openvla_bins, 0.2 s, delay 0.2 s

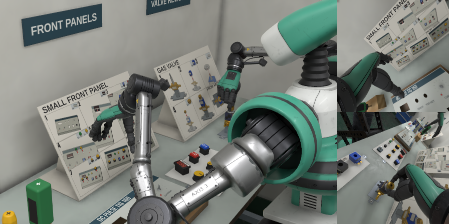R 242 -22 1698, -3 91 41, -41 36 -84, 10, tips 16 29 124, 16 62 125, 7 44 66, -9 40 59, -21 40 53. L -140 83 1198, -4 91 41, 78 28 -56, 96, tips 15 12 123, 21 -106 124, 4 -106 125, -13 -107 122, -28 -104 102. Base. Camera 779, 4 -91 -41

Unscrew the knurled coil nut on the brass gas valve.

128 128 128 129 52 94 0 128 128 128 128 128 128 128 129 128 127 129 128 128 128 128 128 128 128 128 128 128 255 128 128 128 128 128 128 128 128 128 128 128 128 128 128 128 128 128 128
